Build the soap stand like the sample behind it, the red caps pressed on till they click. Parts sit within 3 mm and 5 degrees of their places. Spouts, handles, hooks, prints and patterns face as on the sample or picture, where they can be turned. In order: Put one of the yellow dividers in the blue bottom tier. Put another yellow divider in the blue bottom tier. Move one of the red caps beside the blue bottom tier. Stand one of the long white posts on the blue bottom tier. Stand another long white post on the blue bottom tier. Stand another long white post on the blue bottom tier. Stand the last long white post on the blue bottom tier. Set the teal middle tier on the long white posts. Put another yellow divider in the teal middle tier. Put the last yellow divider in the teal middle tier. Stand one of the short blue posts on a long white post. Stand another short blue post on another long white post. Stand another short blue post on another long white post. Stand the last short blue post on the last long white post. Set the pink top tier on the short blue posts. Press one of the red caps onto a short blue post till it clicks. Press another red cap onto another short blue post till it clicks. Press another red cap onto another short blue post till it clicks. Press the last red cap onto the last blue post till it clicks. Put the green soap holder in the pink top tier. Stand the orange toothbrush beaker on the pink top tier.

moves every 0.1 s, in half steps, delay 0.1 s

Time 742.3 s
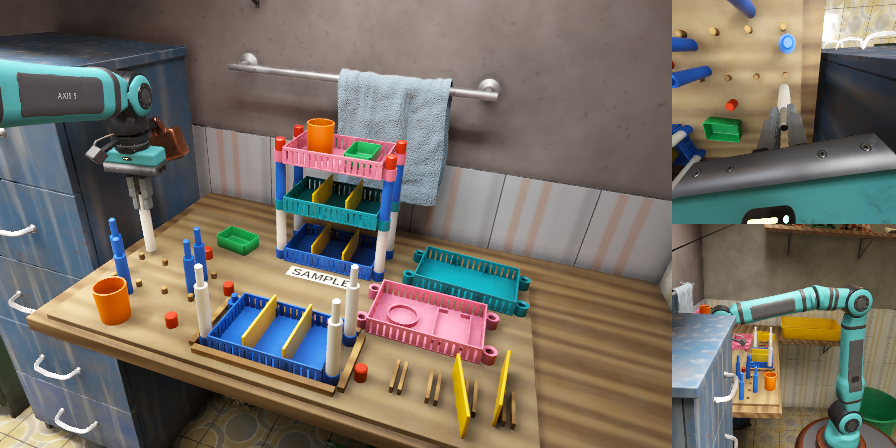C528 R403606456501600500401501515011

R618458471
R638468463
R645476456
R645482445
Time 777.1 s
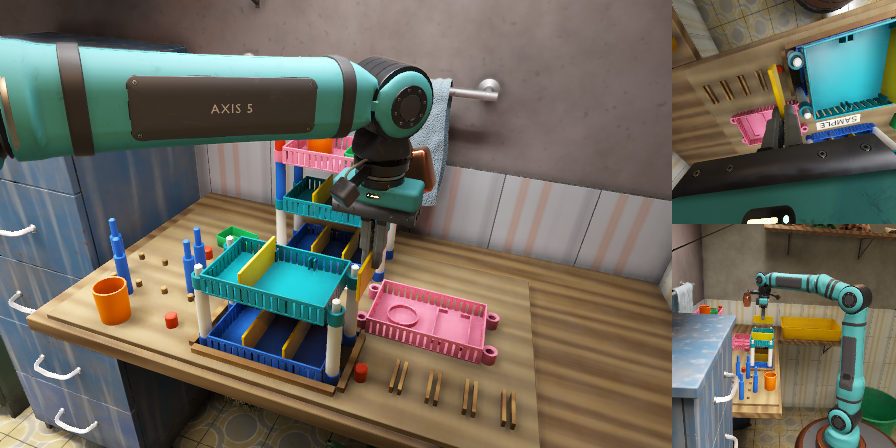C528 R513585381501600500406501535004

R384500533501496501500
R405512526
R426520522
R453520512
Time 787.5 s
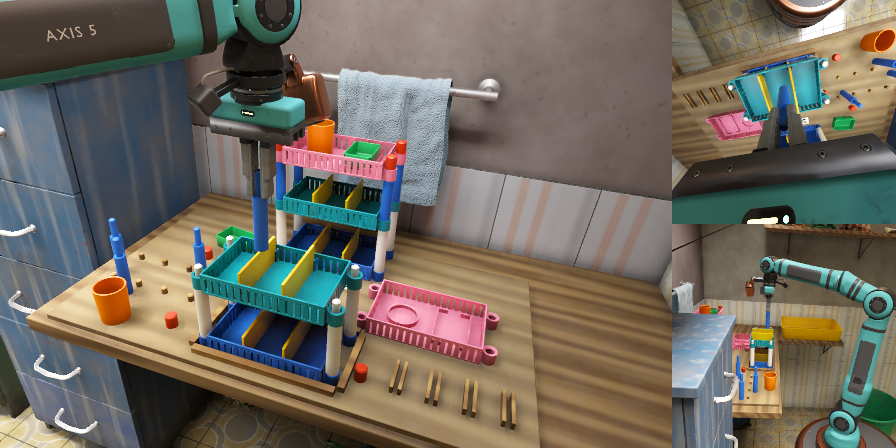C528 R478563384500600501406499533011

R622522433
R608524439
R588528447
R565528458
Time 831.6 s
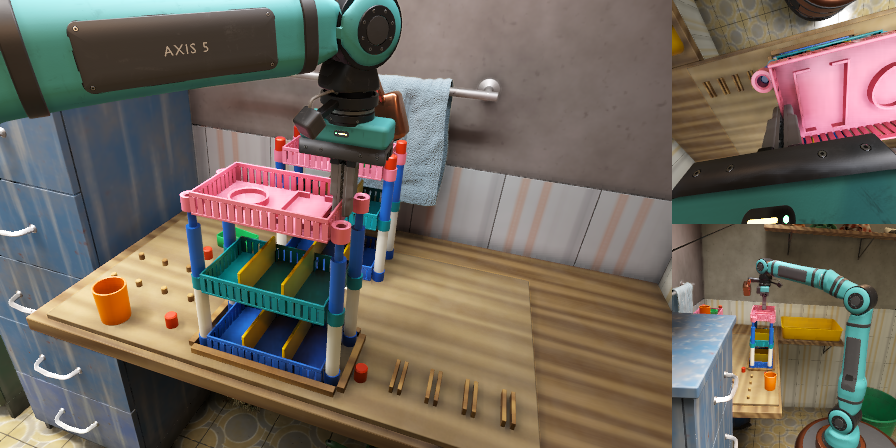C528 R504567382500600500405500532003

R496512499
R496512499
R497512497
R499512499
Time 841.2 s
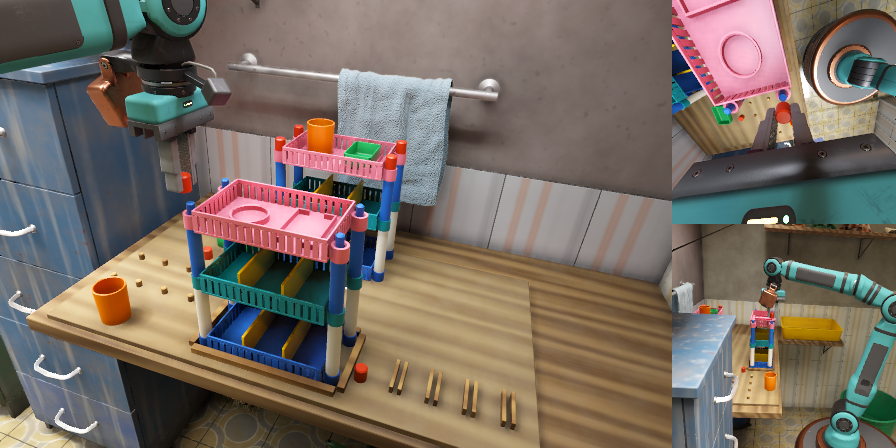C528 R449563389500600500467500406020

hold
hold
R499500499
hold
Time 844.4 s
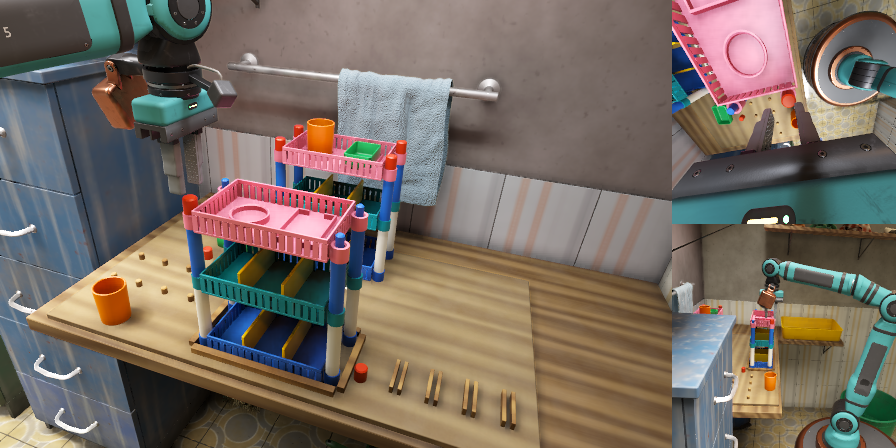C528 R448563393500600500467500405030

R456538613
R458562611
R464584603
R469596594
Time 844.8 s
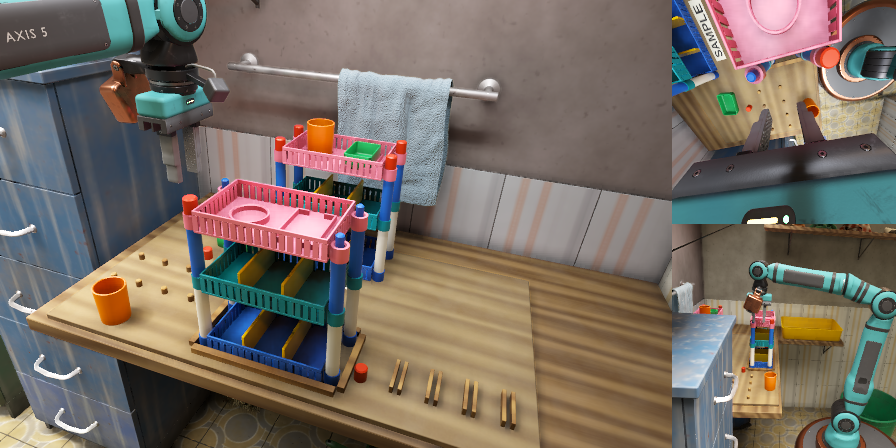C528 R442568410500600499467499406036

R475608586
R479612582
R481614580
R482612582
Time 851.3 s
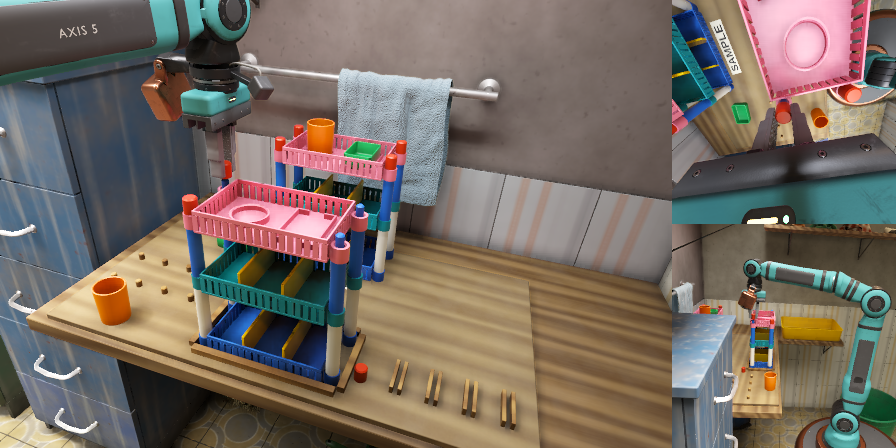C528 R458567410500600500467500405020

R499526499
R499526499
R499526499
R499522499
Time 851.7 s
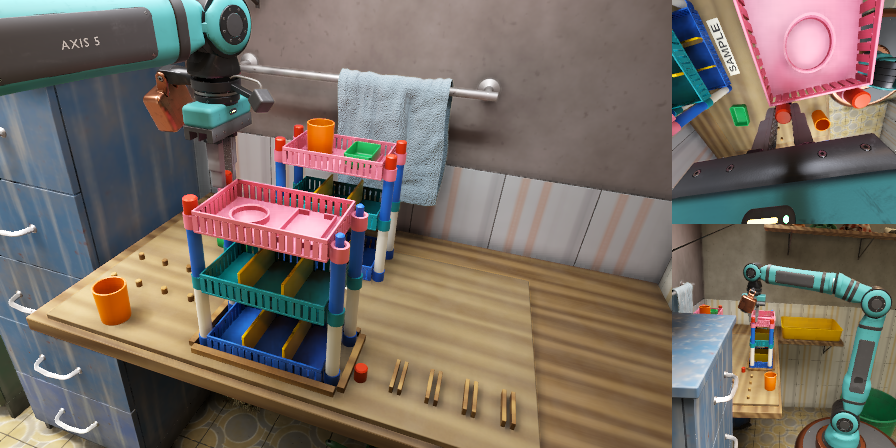C528 R458571410500600500467500405020

R499520499
R499522499
hold
hold
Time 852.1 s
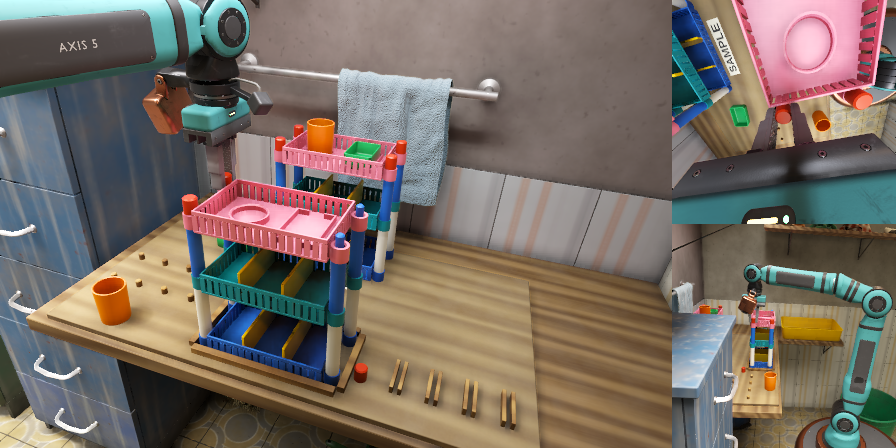C528 R457571410501600500467501405020

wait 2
R500508497
R500500497500500500510
R500498497
hold
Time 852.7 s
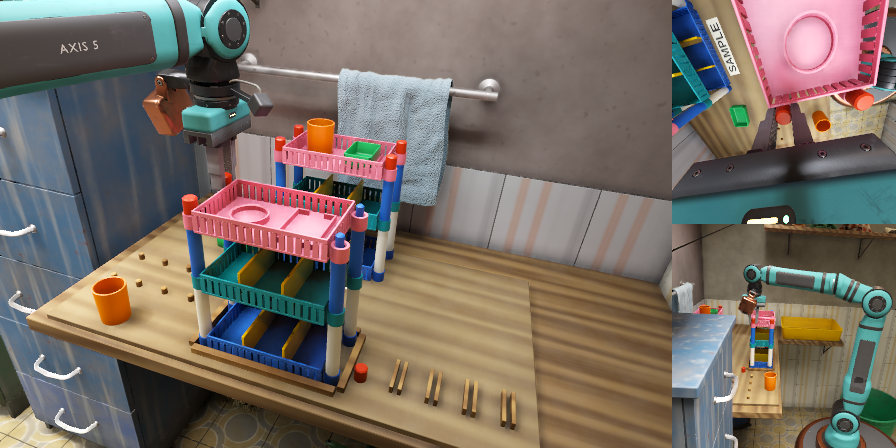C528 R457572410501600500467500405023

R497492497500500500500
hold
hold
hold
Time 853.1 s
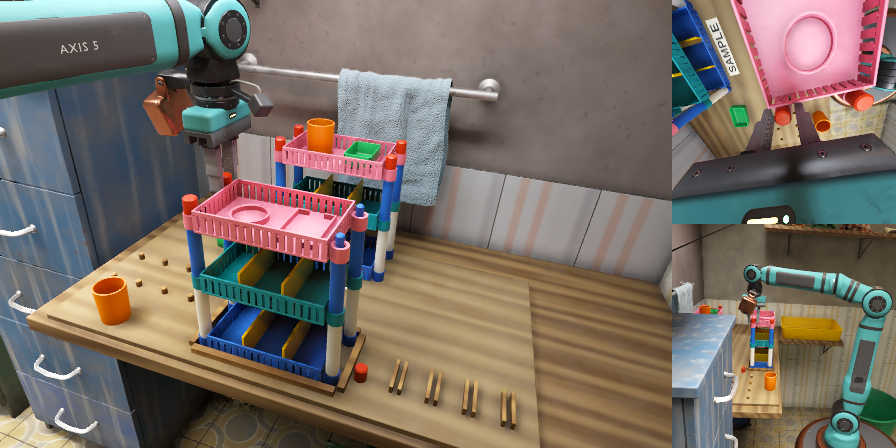C528 R457572410501600500467500405030

R499474499
R494450500500502500500
R474440511501512496500
R453450524503526494500
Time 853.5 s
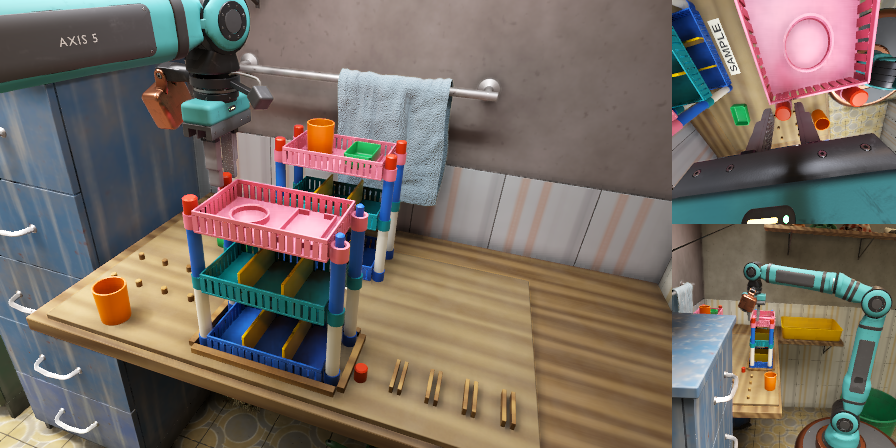C528 R457568410501600500467500406030

R435486533503538492500
R430524538504544490506
R442562535504546490500
R456588529503546489500
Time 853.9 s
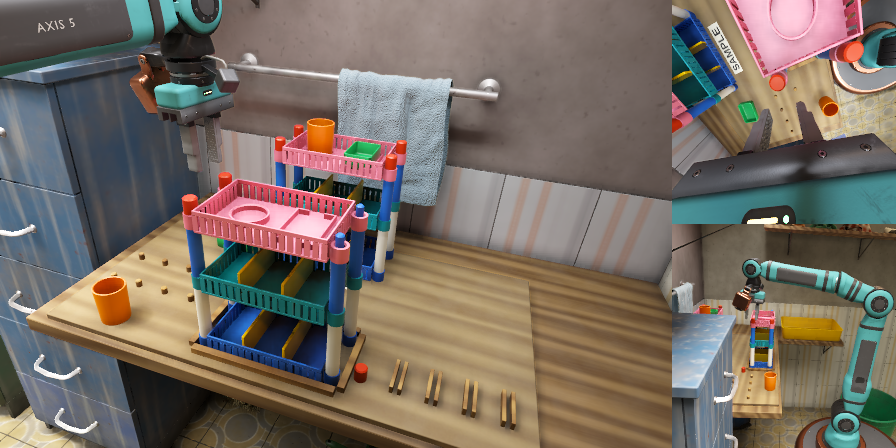C528 R448566415505600501450503413036

R474602522503546489500
R486610517502546490500
R496612513502546490500
R501612510502546490500
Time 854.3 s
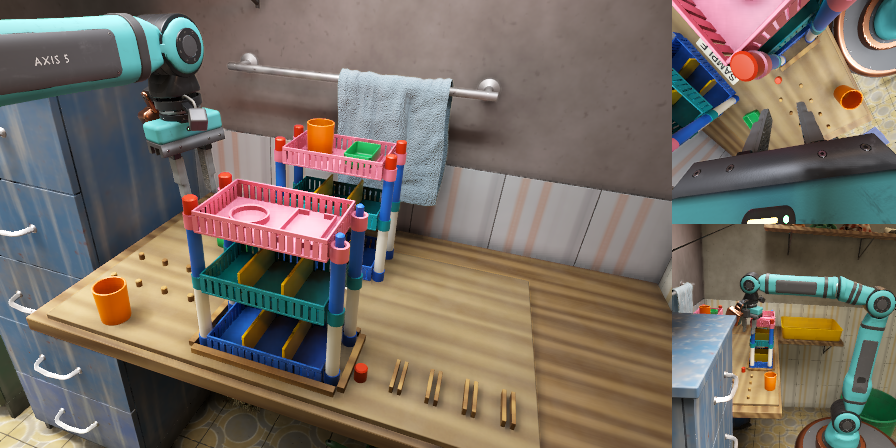C528 R444582419511599500431507428036

R510612510500546489500
R514612509500546489500
R521610510497546489500
R525610512497546489500
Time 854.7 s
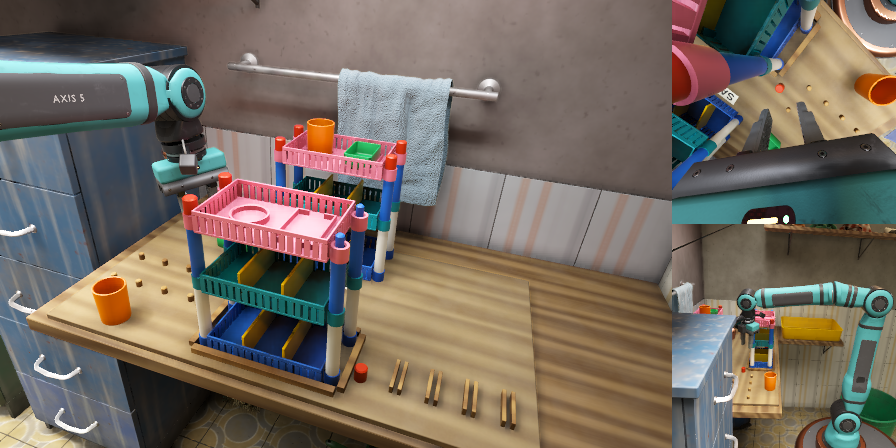C528 R446599421516599496416512448036

R528604512496544490500
R525596509497542491500
R521582504497536491500
R513568502499528493500
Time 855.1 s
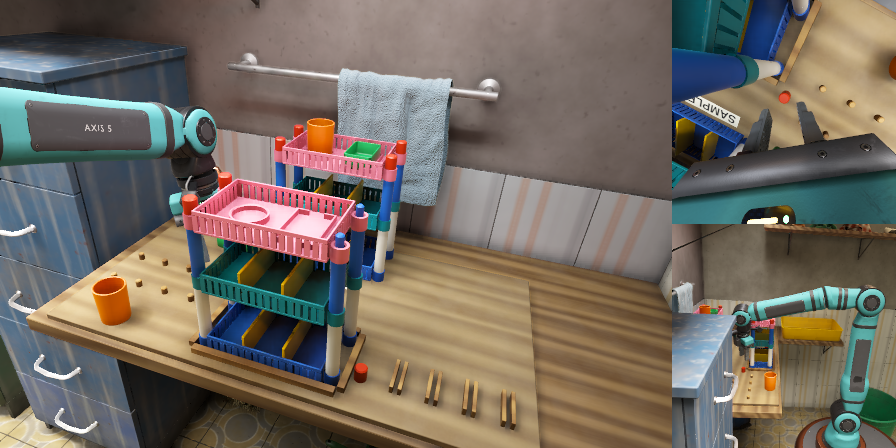C528 R450616423519598490406515469036

R507550499499518496500
R501532499
R500516497
hold
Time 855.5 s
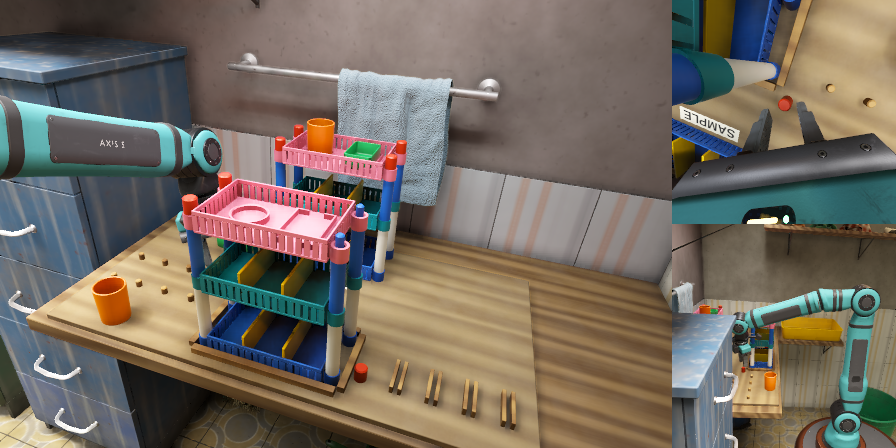C528 R451624423520597487404517478036

hold
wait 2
R501508499
R503520497
R507536496
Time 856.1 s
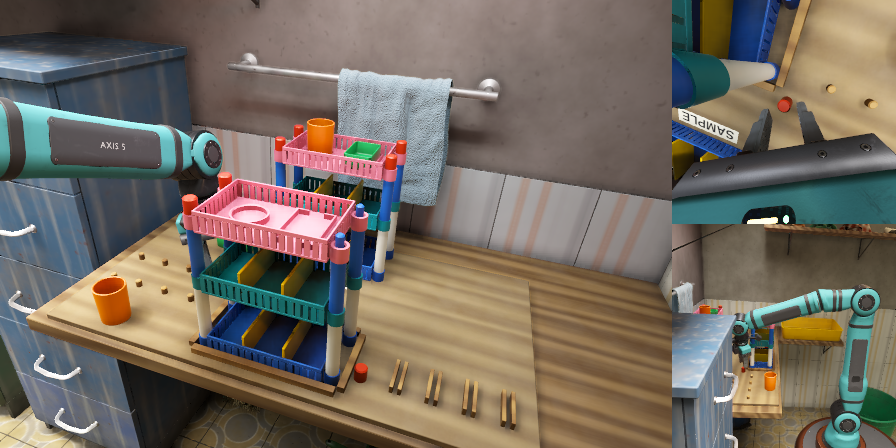C528 R451624423520597487404517478036

R509542494
R509540494
R507534493
hold
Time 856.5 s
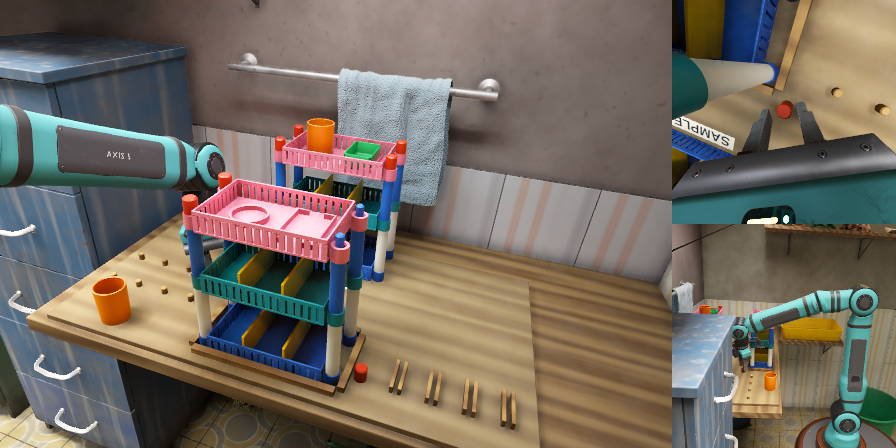C528 R452630423520597487404517478036

hold
R500502497
R500500497500500500474
hold
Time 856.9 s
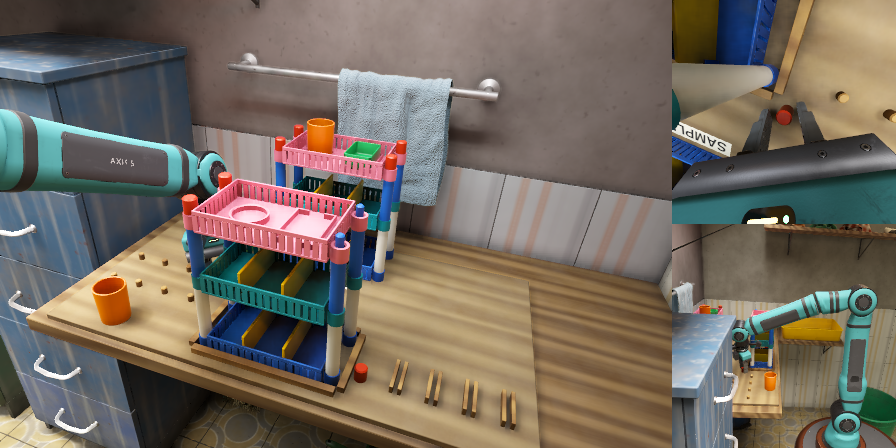C528 R453633422520597487404517478036

hold
hold
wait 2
R499482499
R499464501
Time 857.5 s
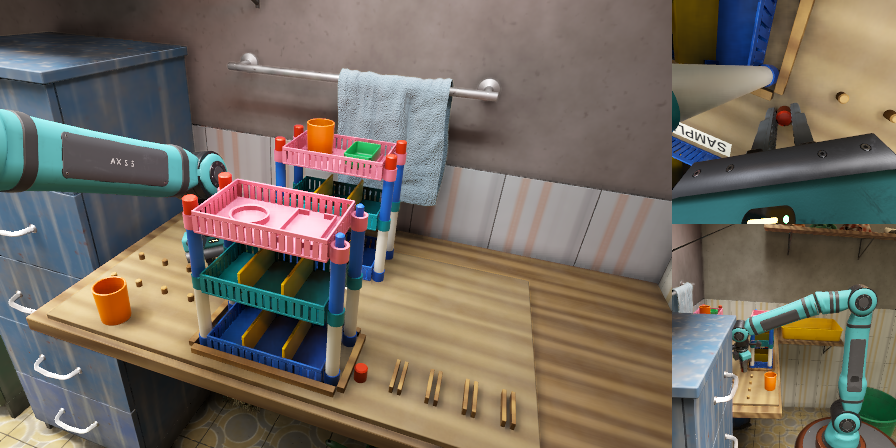C528 R453633422520597487404517478020

R496438507
R491418517
R490396524
R491380531
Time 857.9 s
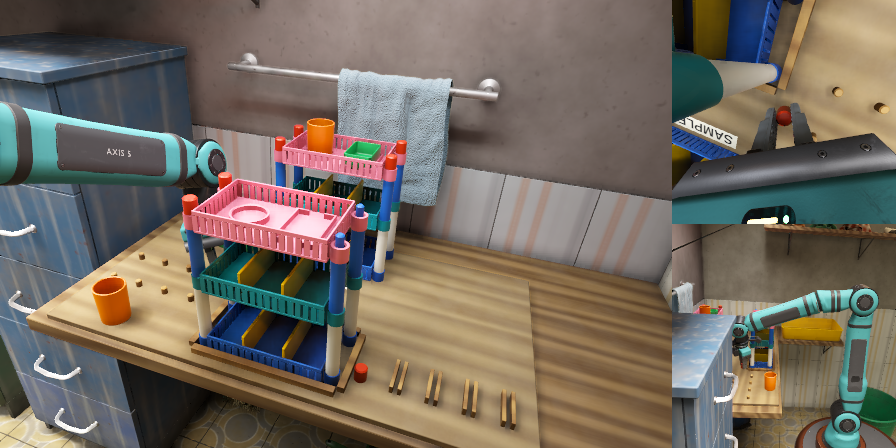C528 R453626423520597487404517478020

R498368530500496500500
R507364527500490500500
R521364521500478503500
R535368513499468504500
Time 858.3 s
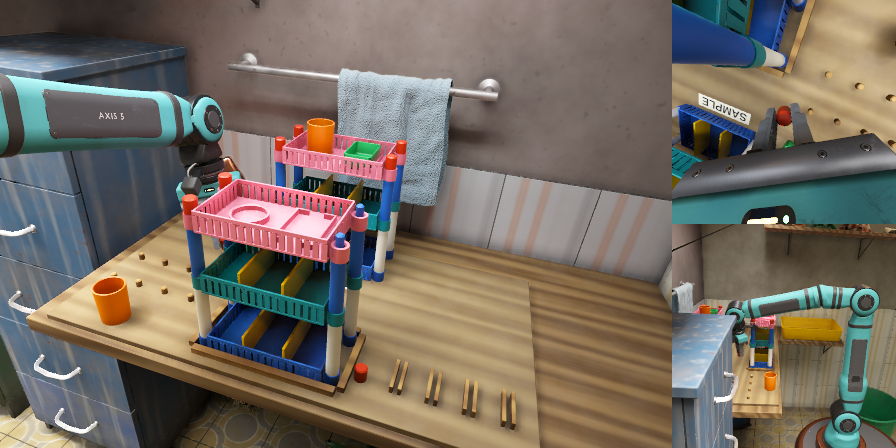C528 R452608428521597487404517477020

R558378502497460506500
R578392488496456507500
R596410475496454507500
R608426464496454507500
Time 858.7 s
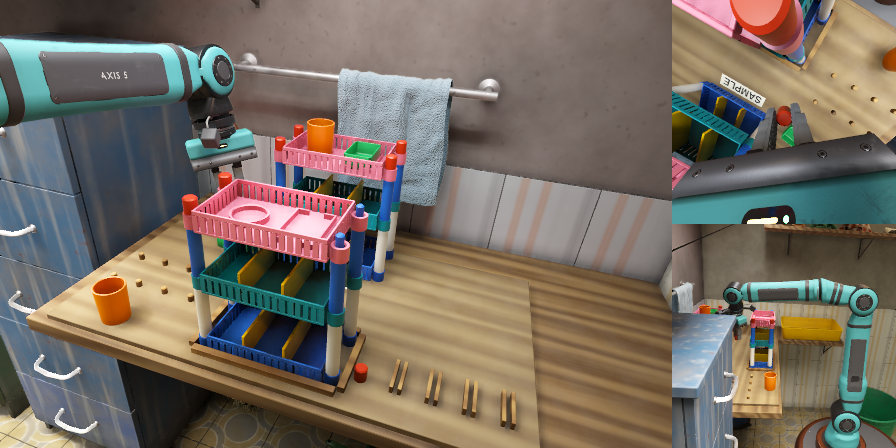C528 R459589429520597490410514459020

R614436456496454507500
R615438449496454504500
R612436443496454504500
R607432440494454503500
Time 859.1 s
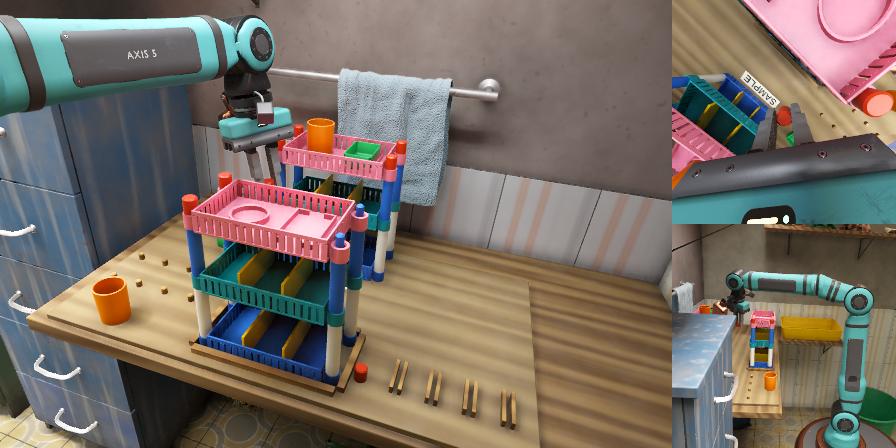C528 R476578424518598492422509438020

R601430435493454504500
R597432427493454504500
R593440417493454504500
R589450408493454504500
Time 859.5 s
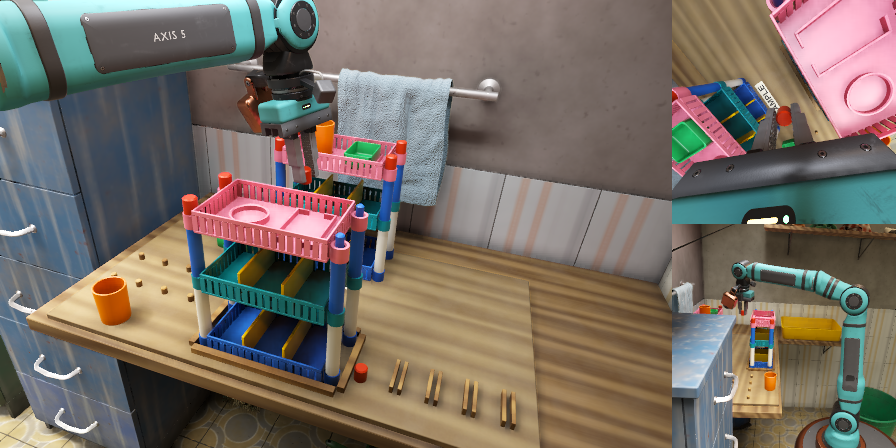C528 R492568414517598494439506421020

R582464403493456501500
R574478405493460501500
R562494417494470500500
R549508433
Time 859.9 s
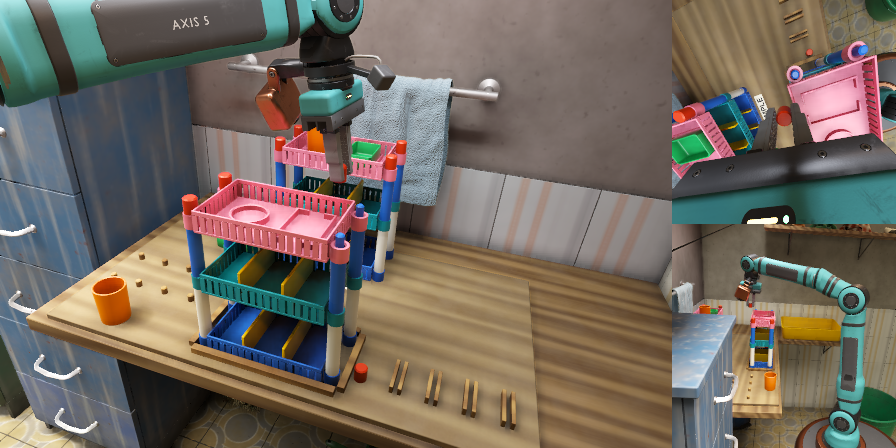C528 R505562401516599495460502408020

R530514456497490500500
R514516478499496499500
hold
hold
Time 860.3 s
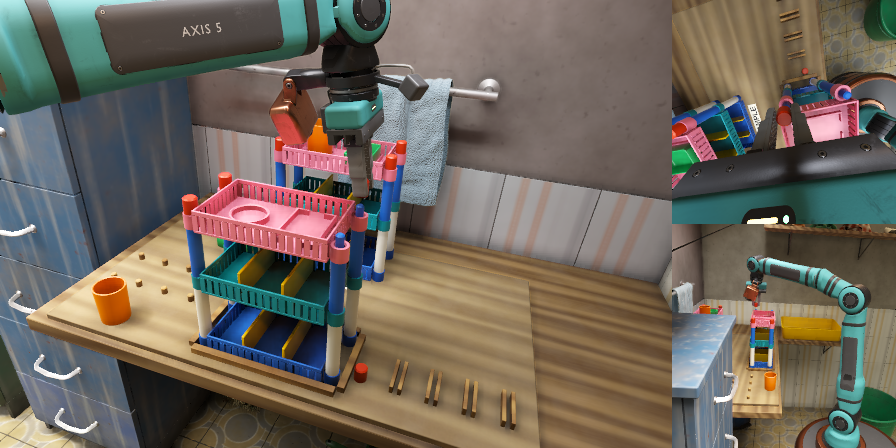C528 R512563392516599495468500405020

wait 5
R496498499
hold
hold
R497504500
R497510500
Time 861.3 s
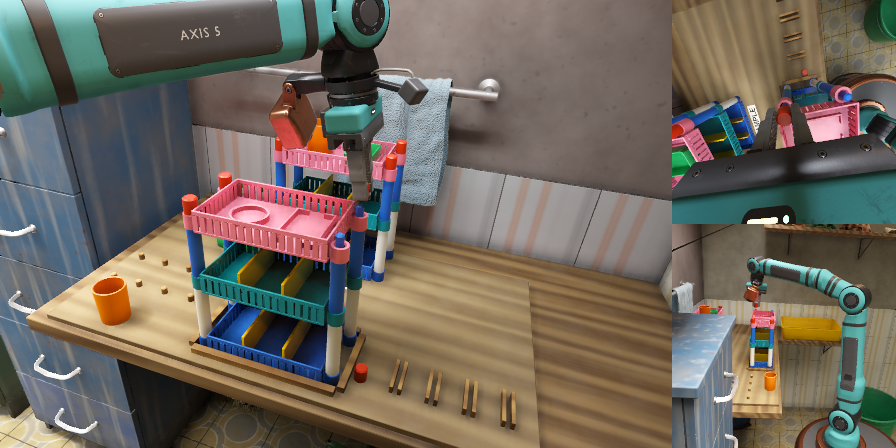C528 R512564392517598495468500405020

R497518500
R497522497
R497524497
R497526497
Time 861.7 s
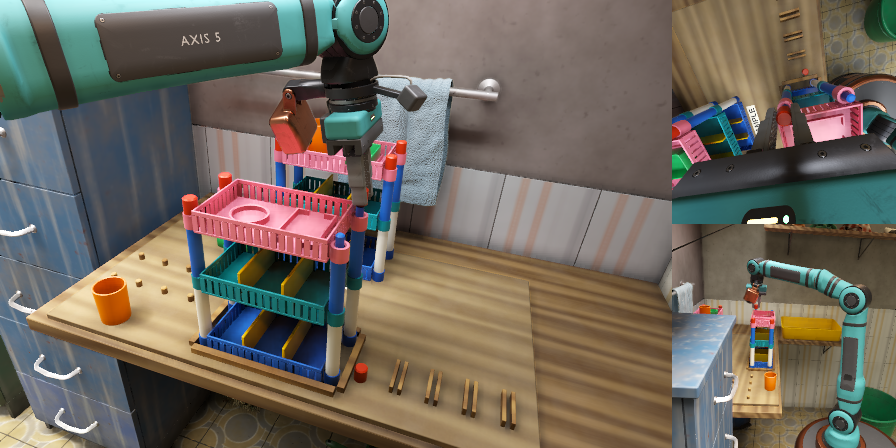C528 R512567392517598495468500405020

R497526500
R497526500
R497522500
R499522499
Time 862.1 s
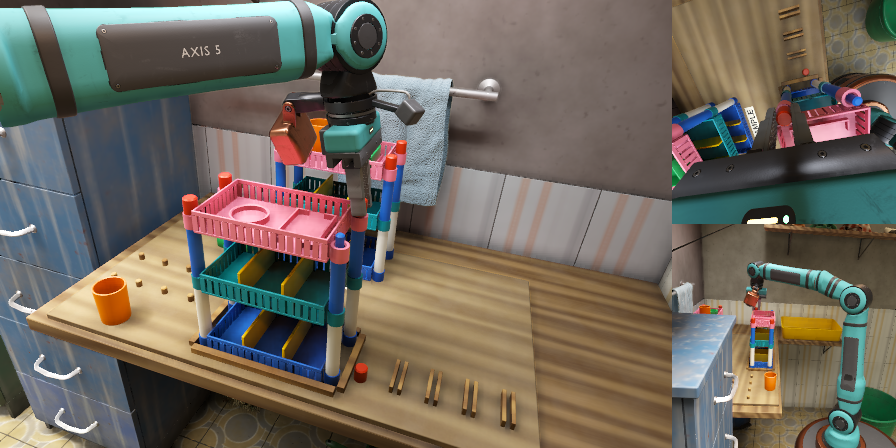C528 R512571392517598495468500405020

hold
R500520500
hold
hold
hold
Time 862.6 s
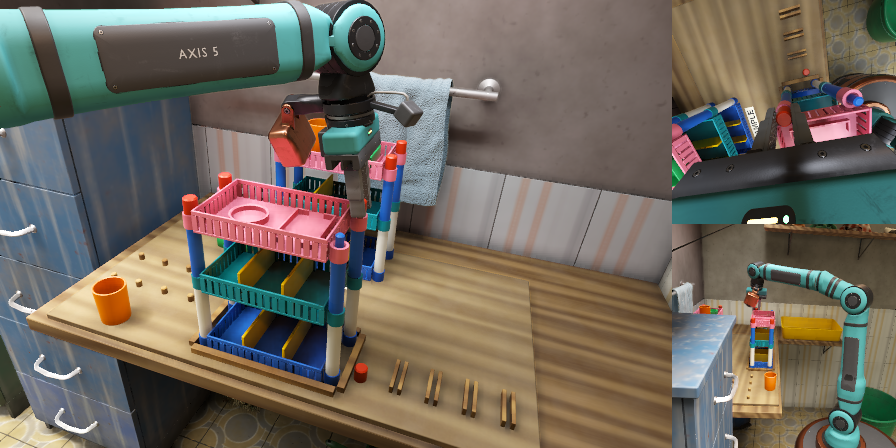C528 R511571392517598495468501405020

R500508500
R500502500500500503510
R499500499
hold
hold
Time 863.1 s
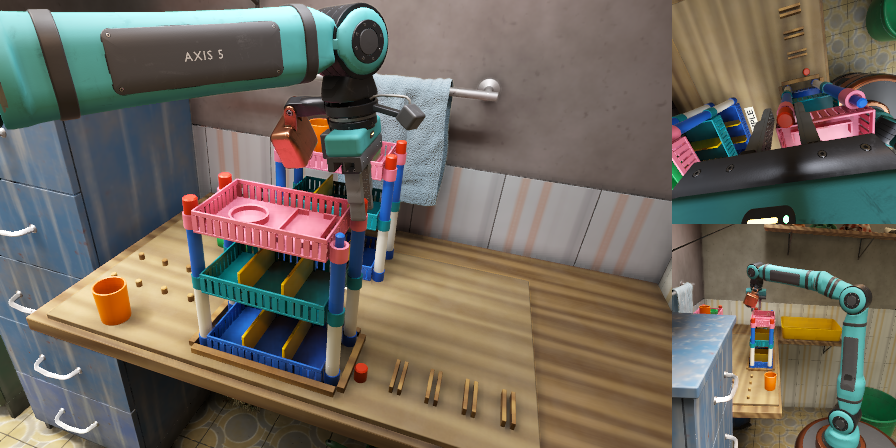C528 R512572392516599495468500405030

hold
hold
hold
R497472500
R499448499499502499500
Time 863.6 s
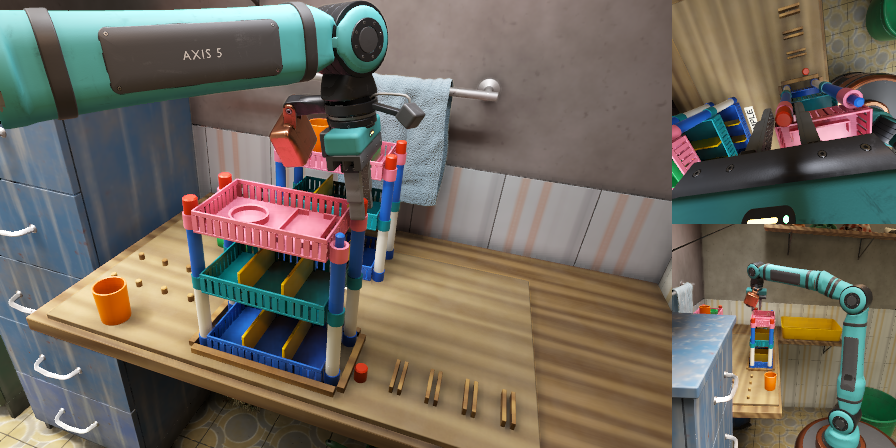C528 R512571392516599495468500405030

R501434496500514497500
R506440489500526497500
R512454480500538497500
R517468472497544497500
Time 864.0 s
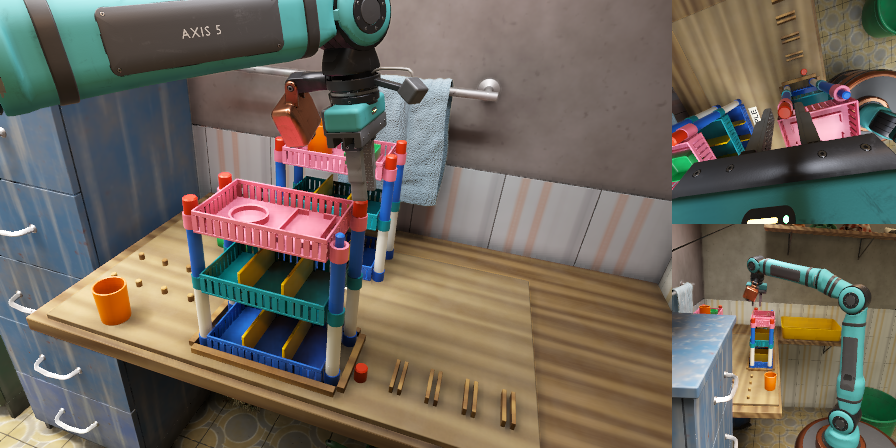C528 R512563391517598494461501408030

R522480465497548497500
R523492463497548497506
R524500462497548497500
R523506463497548497500
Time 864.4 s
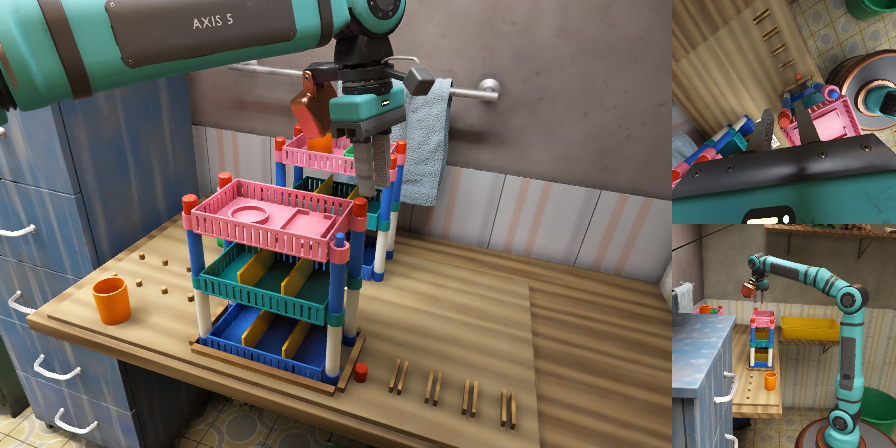C528 R516560386516598488439500421036

R520510463497548497500
R520514463496550496500
R519518465496550496500
R519520468497548497500
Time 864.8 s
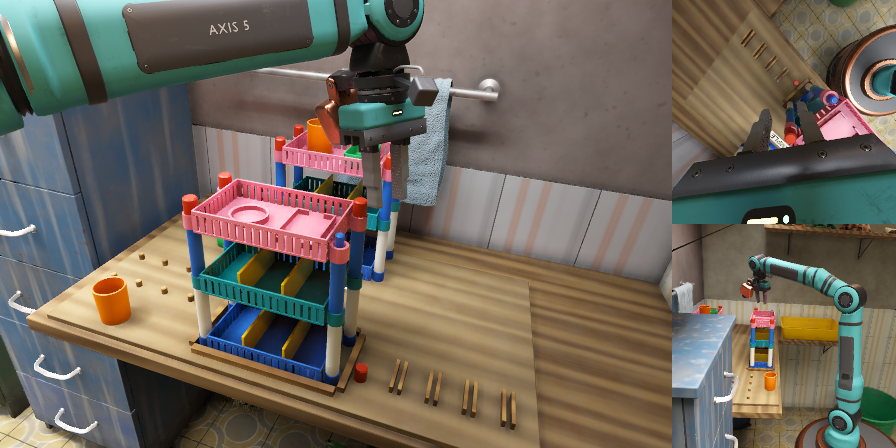C528 R519562381513598483421500439036

R517524469497548497500
R516526470497548497500
R514528472496548499500
R513530476496548499500
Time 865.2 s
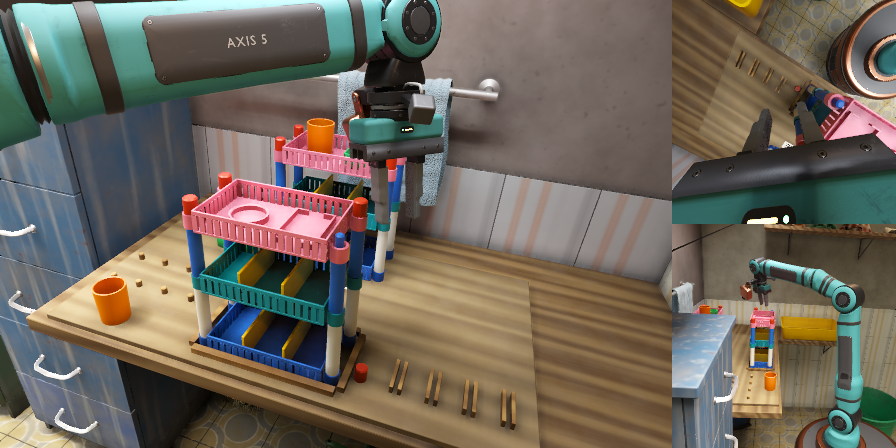C528 R523566376510597479408500461036

R512532477496548499500
R509534480496548499500
R506536480496548499500
R504538484497548500500
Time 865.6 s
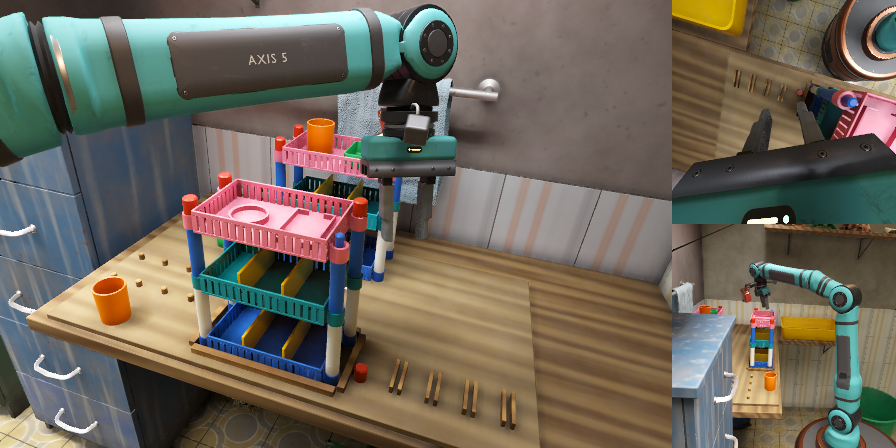C528 R525572373504597475401500486036

R503538486497548500500
R503538489497548500500
R502538490496550501500
R502538490496550501500
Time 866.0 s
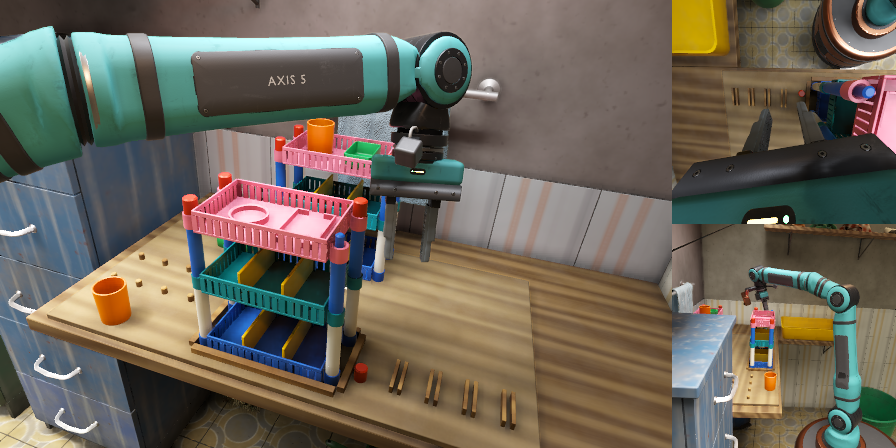C528 R526578371497596473401500512036

R500540492496550501500
R499542493496548501500
R497542494496548501500
R496540496496548501500
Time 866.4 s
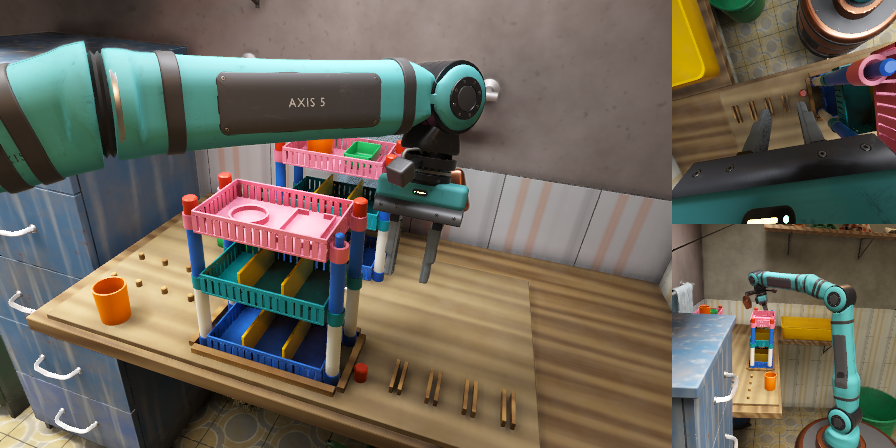C528 R526584370489596473407500537036

R494540497497548500500
R494540497497548500500
R494540497497548503500
R493540499497548503500
